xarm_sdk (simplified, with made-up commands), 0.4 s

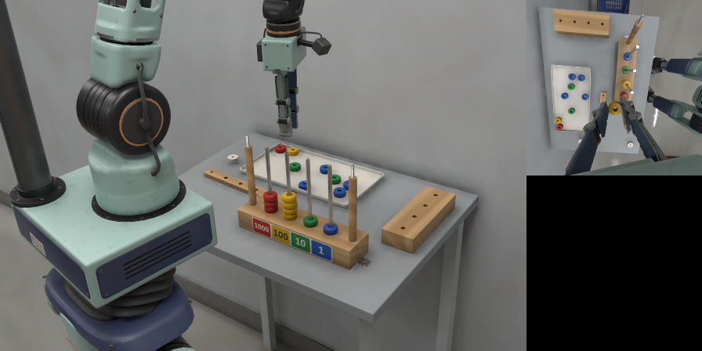R 410 59 241, 0 0 -100, -87 -50 0, 28. Base. Camera -379 -819 781, 55 68 -49, 75 -66 -7
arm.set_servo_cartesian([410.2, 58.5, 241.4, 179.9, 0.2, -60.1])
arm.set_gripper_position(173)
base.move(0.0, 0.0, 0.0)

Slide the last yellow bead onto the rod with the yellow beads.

arm.set_servo_cartesian([383.0, 28.4, 249.3, 179.6, 0.2, -76.5])
arm.set_gripper_position(137)
base.move(-0.1, -0.2, 0.0)
